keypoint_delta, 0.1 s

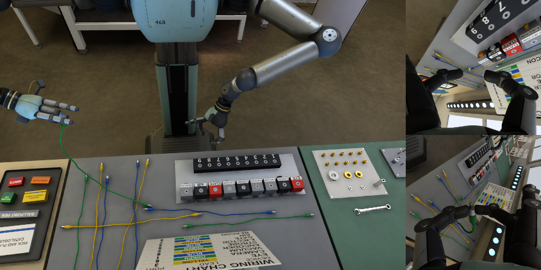R -420 687 509, 82 57 -3, 54 -78 -31, 6, tips 0 -15 128, 23 85 142, 0 9 130, -23 85 142. L 59 856 565, -33 88 -34, 71 0 -70, 32, tips 0 26 129, 23 -101 130, 0 -24 131, -23 -103 129. Base. Camera 1049, 4 83 56, 100 -5 0

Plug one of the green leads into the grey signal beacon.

R498496517518476503508485502t500516490i500500500m500475481r500500500 L452516518492499504501499500t500500500i500499499m500500500r500500500 B500500500
